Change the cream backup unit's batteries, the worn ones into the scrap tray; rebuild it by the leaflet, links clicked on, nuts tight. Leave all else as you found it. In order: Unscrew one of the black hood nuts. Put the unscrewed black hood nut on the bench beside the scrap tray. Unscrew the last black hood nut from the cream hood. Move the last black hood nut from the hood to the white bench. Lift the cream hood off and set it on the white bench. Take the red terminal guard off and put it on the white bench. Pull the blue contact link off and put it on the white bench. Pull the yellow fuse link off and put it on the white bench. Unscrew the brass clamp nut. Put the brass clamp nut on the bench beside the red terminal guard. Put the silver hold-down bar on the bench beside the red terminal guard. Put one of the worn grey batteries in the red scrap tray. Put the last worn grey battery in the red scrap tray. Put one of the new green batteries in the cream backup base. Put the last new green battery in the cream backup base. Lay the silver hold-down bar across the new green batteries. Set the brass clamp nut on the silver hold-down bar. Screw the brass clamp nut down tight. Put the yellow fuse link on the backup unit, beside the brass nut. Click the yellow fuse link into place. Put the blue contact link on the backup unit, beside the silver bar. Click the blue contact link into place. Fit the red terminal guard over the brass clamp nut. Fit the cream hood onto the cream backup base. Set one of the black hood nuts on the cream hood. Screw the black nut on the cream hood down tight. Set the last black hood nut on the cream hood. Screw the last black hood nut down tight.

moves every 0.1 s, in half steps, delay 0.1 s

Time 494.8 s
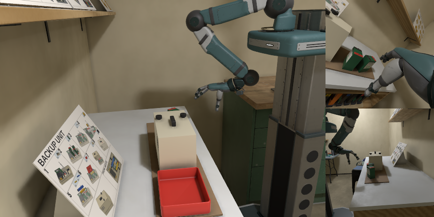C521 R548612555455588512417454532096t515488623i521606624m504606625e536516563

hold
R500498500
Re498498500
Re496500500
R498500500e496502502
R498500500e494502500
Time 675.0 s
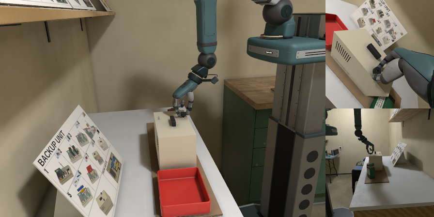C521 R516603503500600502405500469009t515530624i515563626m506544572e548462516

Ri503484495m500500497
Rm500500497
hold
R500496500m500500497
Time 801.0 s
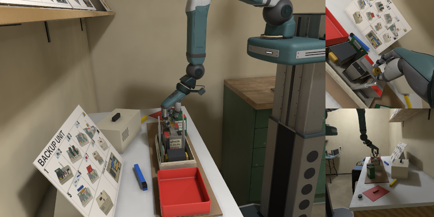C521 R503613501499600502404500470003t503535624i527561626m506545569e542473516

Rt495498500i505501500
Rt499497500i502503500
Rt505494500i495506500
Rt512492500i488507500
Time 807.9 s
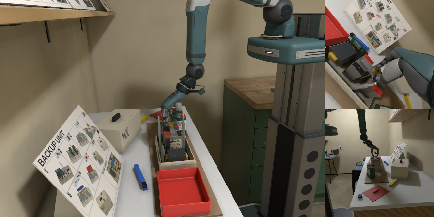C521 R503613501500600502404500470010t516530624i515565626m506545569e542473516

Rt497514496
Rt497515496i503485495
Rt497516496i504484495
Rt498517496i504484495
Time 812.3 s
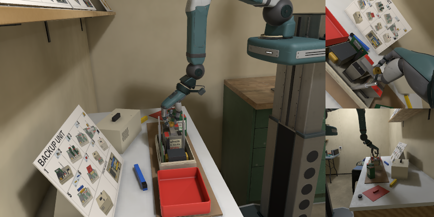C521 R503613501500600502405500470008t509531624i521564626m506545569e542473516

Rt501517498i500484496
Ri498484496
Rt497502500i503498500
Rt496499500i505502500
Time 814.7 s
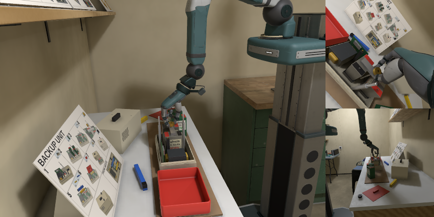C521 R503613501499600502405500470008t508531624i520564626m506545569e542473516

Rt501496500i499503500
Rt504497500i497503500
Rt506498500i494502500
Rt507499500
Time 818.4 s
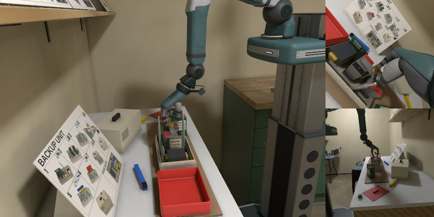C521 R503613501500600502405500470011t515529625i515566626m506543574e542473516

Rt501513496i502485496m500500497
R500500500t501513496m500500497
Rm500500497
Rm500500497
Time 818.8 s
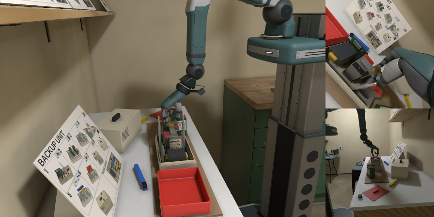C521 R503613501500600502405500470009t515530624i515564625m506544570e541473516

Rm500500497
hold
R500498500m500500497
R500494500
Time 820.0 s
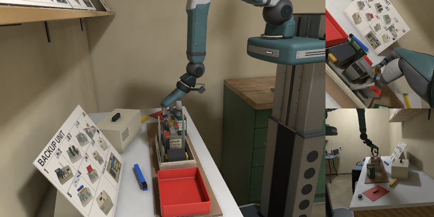C521 R503611502499600502404500471009t515530624i515564625m507545563e542472516

R505460530500508500500
R509468560500514500500
R510486590500520500500
R512502608500526500500
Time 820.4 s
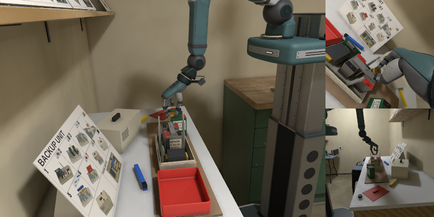C521 R504604509499600502403499477009t515530624i515564625m507545563e545465520

R514512614500528500500
R516516616500528500500
R515518618502528500500
R515518618502530500500
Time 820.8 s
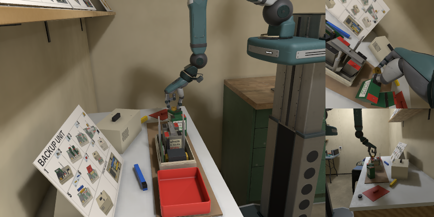C521 R507607531499600502400499497009t515530624i515564625m507545563e543466534

R515518618500530500500
R517518618500530500500
R517520618502530500500
R517522618502530500500
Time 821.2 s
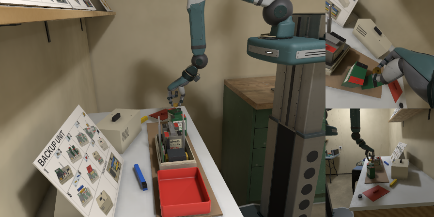C521 R510610554500600502402500518009t515530624i515564625m507545563e542469549

R517528618500530500500
R516532616500528500500
R516540612502526500500
R516546608502524500500
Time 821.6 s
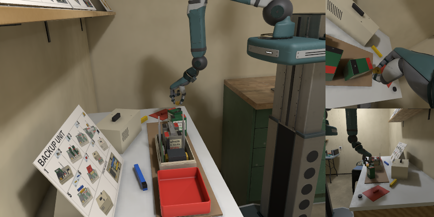C521 R513616577500600501407500538009t515530624i515564625m507545563e544475565

R514558602500522500500
R514570592500520500500
R512582572500516500500
R509584552502510500500
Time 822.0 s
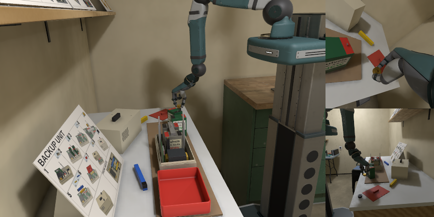C521 R515629596501600501414500552009t515530624i515564625m507545563e546486579

R505570530502506500500
R504550514
R502524504
hold
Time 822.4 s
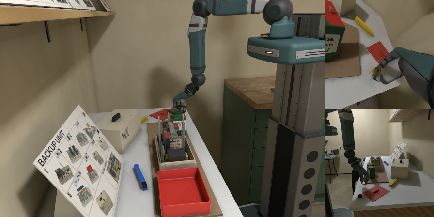C521 R516642601501600501416500555009t515530624i515564625m507545563e546501585

R500500500
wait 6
R500500498
hold
hold
hold
R500506500
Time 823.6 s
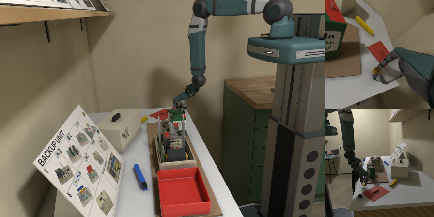C521 R516643601501600502416500555009t515530624i515564625m507545563e546502585

R500514502
R502518502
R502518500
hold
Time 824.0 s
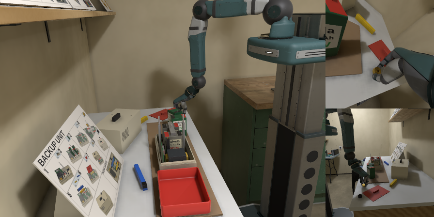C521 R517646601501600502416500555009t515530624i515564625m507545563e546504585

hold
hold
hold
R500502500t500507498i501493498
Rt500501500i500499500
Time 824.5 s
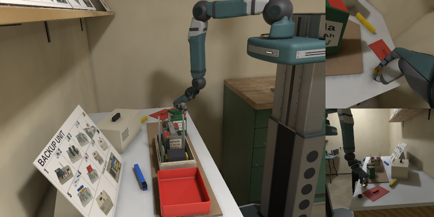C521 R517646601501600502416500555009t515530624i515564625m507545563e546505585

Rt500498500i500502500
Rt500496500i500504500
Rt500491500i500509500m500500502
Ri500509500m500499506
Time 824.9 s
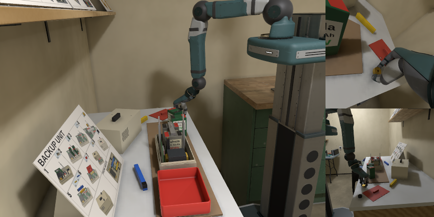C521 R517646601501600502416500555013t515527624i515566626m507545563e546506585

Rt500495500
Rm500500506
Ri500499500m499500506
Ri500499500
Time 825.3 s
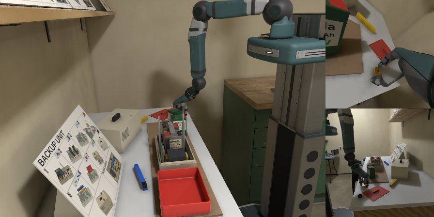C521 R517647601501600502416500555024t515520624i515575626m507544569e546506585

Rm500500503
hold
hold
R500480500
R500458498t500504501i500495500
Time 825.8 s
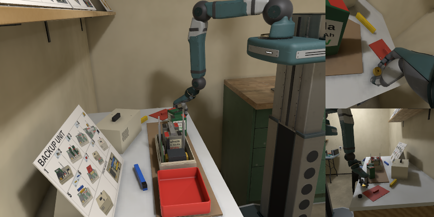C521 R517647601501600502416500555024t515520624i515574626m506544574e546506585

R498428492500498500500
R498410478498496500500t500504500
R493406454498492500500t500505499i500495499
R489414430498488502500t500501500i500499500
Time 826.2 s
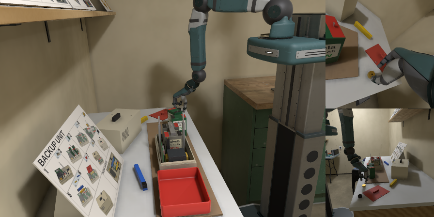C521 R516634599501600502416500554018t515523625i515570626m507544574e547493583

R486428410498484502500
R484440398496480500500t500499500
R482450390496478500500
R482456386496478502500
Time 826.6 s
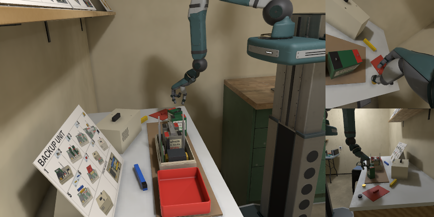C521 R514618583500600500410500544017t515525625i515569626m507544574e545477572

R484462384496476502500
R481466382496476502500
R481468382496476500500
R481468380496474500500
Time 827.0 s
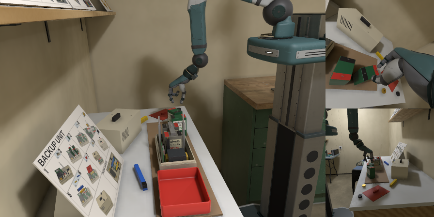C521 R511610561499600498404499529017t515525624i515569626m507544574e543469556

R481466380496474500500
R481466380494476500500
R481468380494476500500
R483472380494476500500
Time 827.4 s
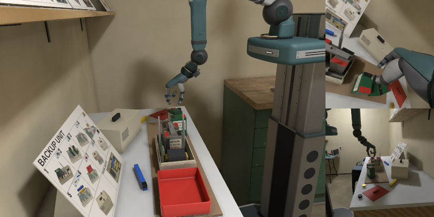C521 R507603538499600495401500512017t515525624i515569626m507544574e545463540

R481480378496476500500
R483494382496478500500
R486522402496482500500
R490548428496488500500
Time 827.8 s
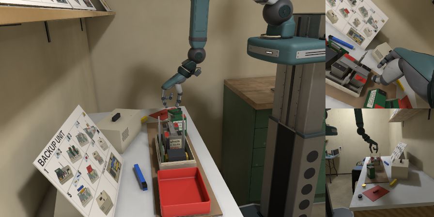C521 R504599514500600493400500495017t515525624i515569626m507544574e547460526

R495558460498494500500
R500548484
R502526496
hold
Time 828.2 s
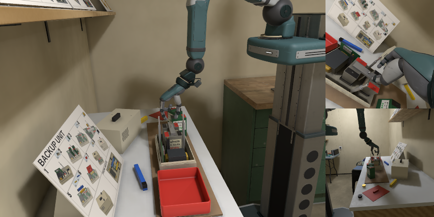C521 R502609505501600491401500489017t515525624i515569626m507544574e543469519

R500502500
hold
hold
hold
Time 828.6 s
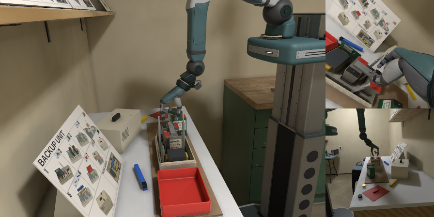C521 R502610505501600491401500489017t515525624i515569626m507544574e542471519

hold
R502514500
R502530500
R500538500
R500536500
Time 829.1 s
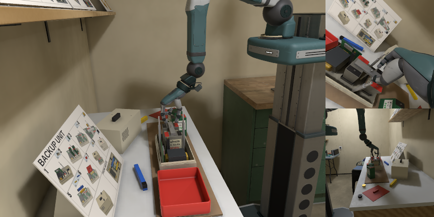C521 R503613505501600491401500489017t515525624i515569626m507544574e541473519

R500522500
R500508500
hold
hold
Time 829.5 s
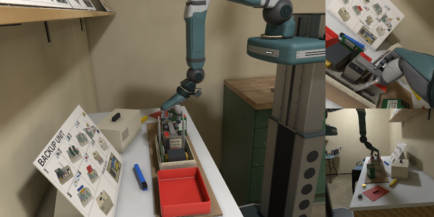C521 R503618505501600491401500489017t515525624i515569626m507544574e539478518

Rt500505500i500494500
hold
Rt500505500i500494500
Rt500504500i501494500
Rt500504500i501494500
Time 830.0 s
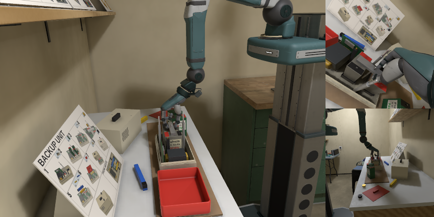C521 R503618505501600491401500489009t515529624i515563626m507544574e539478518

Rt500501500i500497499
Rt501505498i501493497m500500499
Rt501510497i502489496m500500497
Rt501512496i502488496
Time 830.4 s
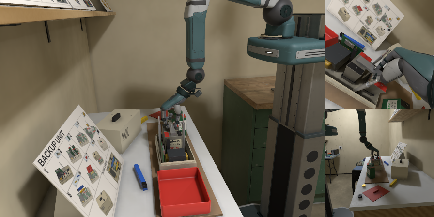C521 R503618505501600491401500489008t515530625i515561626m507544574e539478518

Rm500500497
Rm500500497
Rm500500497
Rt500510497m500500497
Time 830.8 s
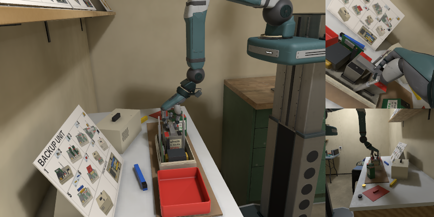C521 R503618505501600491401500489006t516531624i516561625m507544570e539478518

R500496500
R500482500m500500497
R500464502
R500444504i502488496m500500497
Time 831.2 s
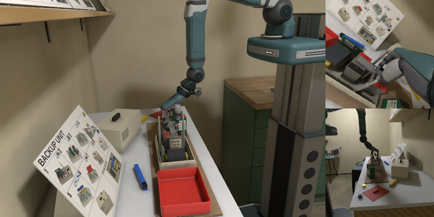C521 R503617505501600491401500489007t515531624i516561625m507544567e539477518

R498436512500502500500
R491454542500510500500
R482482574500518500500t501511497m500501498
R476508597500524498500
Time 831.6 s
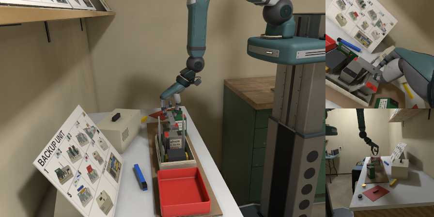C521 R502606508500600491400499492007t515531624i516561625m507544564e544467522

R474520605500524498500
R474526609500526500500
R474528611500526502500
R474528613502524500500
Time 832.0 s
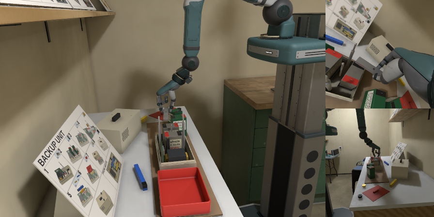C521 R497609528499600491400500509007t515531624i516561625m507545562e541470534

R476528613502524500500
R476528613500524500500
R476528613500524502500
R476528611502522502500
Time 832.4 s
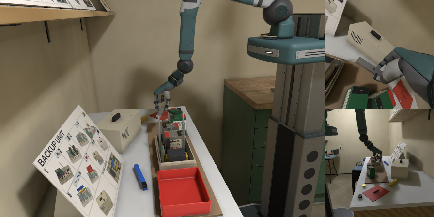C521 R492615550498600491404500527007t515531624i516561625m507545562e538476548

R476528611502522500500
R476528611500520500500
R476526611500520500500t502511497
R476528611502518500500
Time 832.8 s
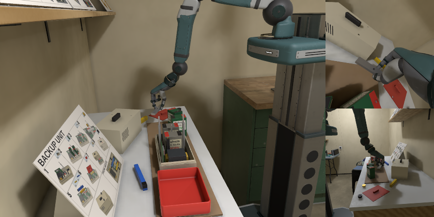C521 R486621572496600492409500541007t515531624i516561625m507545562e538484561

R476528611502518502500
R476528611502518502500
R476526611500518500500
R476526611500516500500
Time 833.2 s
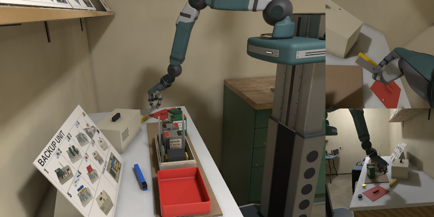C521 R481627594495600492415500553007t516531624i516561625m507545562e540493572

R476526609502514502500
R476528609502514502500
R476530607500514500500
R478536598500512500500
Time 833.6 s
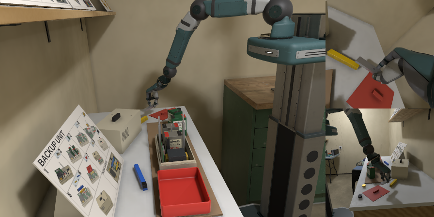C521 R476632616495600493421500561007t516531624i516561625m507545562e543505580

R482540588502510502500
R489540560502506502500
R495534534502504502500
R498520512
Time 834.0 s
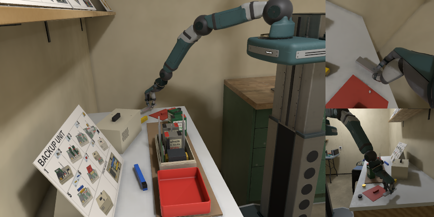C521 R472640633494600493426501567007t516531624i516561625m507545562e548524585

hold
R500500500
hold
hold
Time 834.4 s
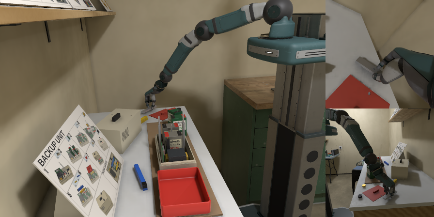C521 R471643634494600494426500568007t516531624i516561625m507545562e549528585

hold
hold
R502508500
R504518502
R504522502
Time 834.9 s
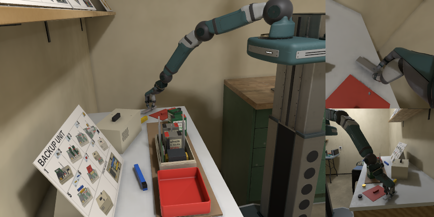C521 R472644634494600494426500568007t516531624i516561625m507545562e549529585

R502518500
R500510500
Rt503511497i501489497
R500504500
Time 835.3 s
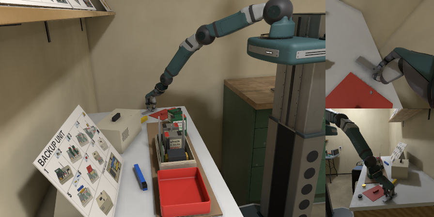C521 R472647635494600494426499568007t516531624i516560625m507545562e550533584

hold
hold
R500500500
R500498500500500500500t500509498i501492498
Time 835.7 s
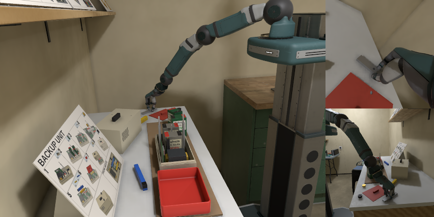C521 R472647635493600494426499568007t517530624i516560625m507545562e550533584

Rt500503499i500497499
Rt500499500i500501500
Rt500497500i500503500
Rt500495500i500504500
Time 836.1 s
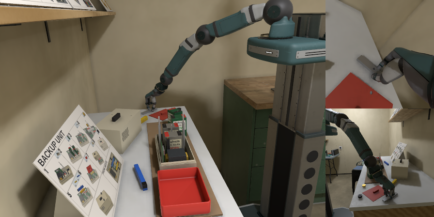C521 R472647635493600494426499568010t517529624i515562626m507545562e550533584

Rt499494500i500508499m500499505
Rt499497500i500506500m500499504
Rt499500500i500503500m500499508
Rt499501500m499499507
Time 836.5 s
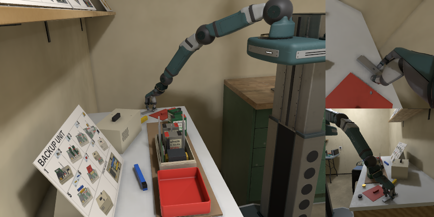C521 R472647635493600494426499568018t516524624i515569625m507544566e550533584

Rm499500506
Rm500500502
Rm500500502
Rm500500502
R500498500
R500494500
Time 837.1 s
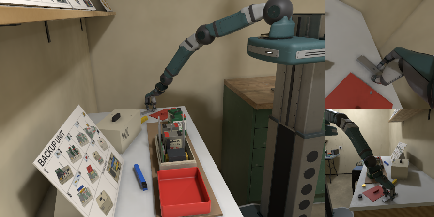C521 R472647635493600494426499568016t516525624i516569625m506543574e550533584

R500488500
R500486500
R498486500
R500492500
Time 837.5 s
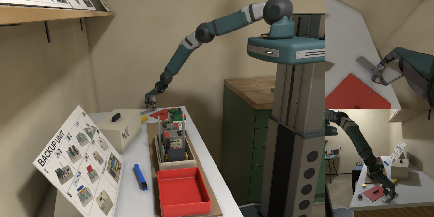C521 R472645635493600494426499568016t516525624i516569625m506543574e549530585

R500496500
hold
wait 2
Rt499496501i500505501m500500504
Rt499485502i500517502m499505522
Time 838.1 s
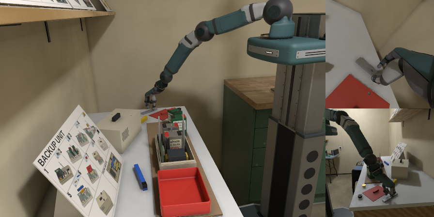C521 R472644635493600494426499568016t516525624i516569625m506543574e549529585

Rt499473501i502525501m498528544
Rt500469498i504526498m497552543
Rt501477497i505520497m499552526
Rm500536507
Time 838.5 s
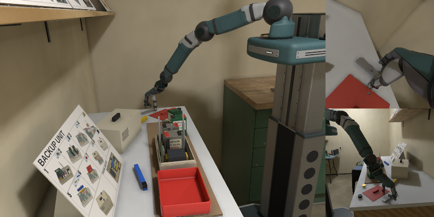C521 R472644635493600494426499568066t515500626i517594627m504568618e549529585

Rt500496499m501518501
Rm500508500
R500496500t500505501i500493501m500496500
R500482498t500510501m500490499
